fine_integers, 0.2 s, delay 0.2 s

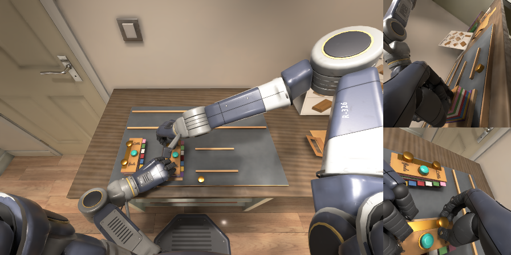R 400 85 957, 0 -1 -100, 56 83 -1, 18, tips 15 31 125, 24 64 125, 6 63 125, -10 42 60, -21 41 54. L 302 68 946, 53 -40 -75, -25 77 -59, 0, tips 21 -44 81, 17 -50 125, 6 -44 74, -10 -40 66, -22 -39 59. Base. Head 0 54. Camera 105 -1 1479, 59 0 -81, 0 -100 0
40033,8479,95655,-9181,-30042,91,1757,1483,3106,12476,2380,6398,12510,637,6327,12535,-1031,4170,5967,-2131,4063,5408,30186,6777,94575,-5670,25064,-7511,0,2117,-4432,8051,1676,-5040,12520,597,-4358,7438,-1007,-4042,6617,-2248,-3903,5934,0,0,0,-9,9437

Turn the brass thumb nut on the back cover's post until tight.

40012,8504,95629,-10687,-29504,1,268,1583,3420,12371,2379,6182,12508,618,6082,12385,-1041,4173,5953,-2079,4063,5427,30213,6796,94220,-5694,25126,-7468,0,2200,-4422,8117,1674,-5084,12434,579,-4347,7419,-999,-4023,6652,-2217,-3828,5990,5,7,2,-5,9437
